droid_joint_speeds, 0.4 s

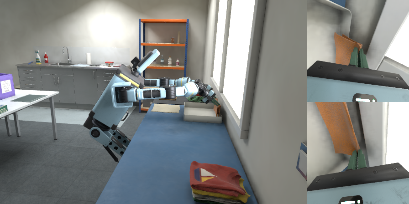R joints 128 6 -97 45 54 -58 -27, 832 -120 142, 77 -14 -62, 61 -11 79, 4. L joints 123 -2 -79 19 67 -43 -75, 870 103 139, 78 -14 -62, 61 -11 79, 4. Torso joints 316. Base. Camera 239 -1915 662, 3 96 -27, 100 -3 2

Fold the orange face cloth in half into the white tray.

[-0.03, -0.01, -0.01, 0.00, -0.02, 0.01, 0.04, 1.00, -0.03, 0.06, -0.03, 0.14, -0.05, -0.02, 0.10, 1.00, 0.000, 0.000, 0.000, 0.000]
